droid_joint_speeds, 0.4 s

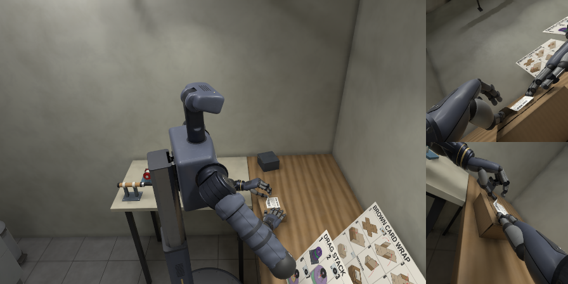R joints 38 40 -100 106 -31 -33 83, 379 -19 13, 24 24 -94, 64 69 33, 30, tips 55 104 75, 26 143 97, 4 154 101, -18 145 98, -40 123 85. L joints -16 36 -31 99 27 28 -5, 428 140 91, 73 -43 -54, -46 27 -84, 20, tips 14 -29 124, 23 -64 125, 6 -64 125, -10 -40 66, -21 -40 59. Torso joints 836. Base. Camera -97 -982 1192, 18 83 -52, 97 -25 -6

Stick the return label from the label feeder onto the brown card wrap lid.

[0.00, 0.00, 0.00, 0.00, 0.00, 0.00, 0.00, 0.85, 0.000, 0.000, 0.000, 0.000, 0.000, 0.000, 0.000, 0.000, 0.000, 0.000, 0.000, 0.000, 0.000, 0.000, 0.000, 0.00, 0.00, 0.00, 0.00, 0.00, 0.00, 0.00, 0.80, 0.003, -0.003, 0.001, 0.000, 0.000, 0.000, 0.000, 0.000, 0.000, 0.000, 0.000, 0.000, 0.000, 0.000, 0.000, 0.000, 0.000, 0.000, 0.000]
